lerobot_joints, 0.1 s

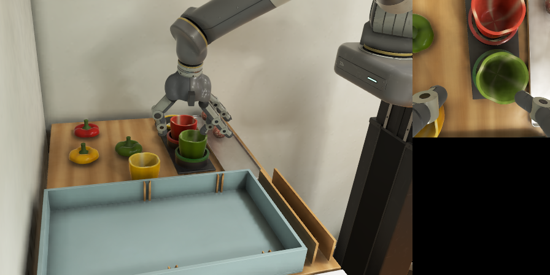R joints -44 65 -61 108 44 55 127, 571 -87 121, -2 -24 -97, -99 11 0, 87, tips 0 -56 176, 30 123 158, 0 54 178, -30 116 164. Torso joints 882. Camera 835 862 596, -29 -84 -45, -95 29 7
{"j1.pos": -43.5, "j2.pos": 64.8, "j3.pos": -60.9, "j4.pos": 108.1, "j5.pos": 43.8, "j6.pos": 55.1, "j7.pos": 127.5, "grip.pos": 57, "thumb_x.pos": 0.0, "thumb_y.pos": -56.1, "thumb_z.pos": 176.1, "index_x.pos": 30.3, "index_y.pos": 123.2, "index_z.pos": 157.9, "middle_x.pos": 0.0, "middle_y.pos": 54.0, "middle_z.pos": 178.0, "ring_x.pos": -30.3, "ring_y.pos": 115.9, "ring_z.pos": 164.5, "t1.pos": 882.2}

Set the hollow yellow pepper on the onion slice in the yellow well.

{"j1.pos": -40.1, "j2.pos": 65.9, "j3.pos": -60.0, "j4.pos": 99.2, "j5.pos": 40.7, "j6.pos": 62.2, "j7.pos": 130.0, "grip.pos": 57, "thumb_x.pos": 0.0, "thumb_y.pos": -56.6, "thumb_z.pos": 176.1, "index_x.pos": 30.3, "index_y.pos": 124.3, "index_z.pos": 157.3, "middle_x.pos": 0.0, "middle_y.pos": 54.4, "middle_z.pos": 178.0, "ring_x.pos": -30.3, "ring_y.pos": 121.8, "ring_z.pos": 159.7, "t1.pos": 882.2}
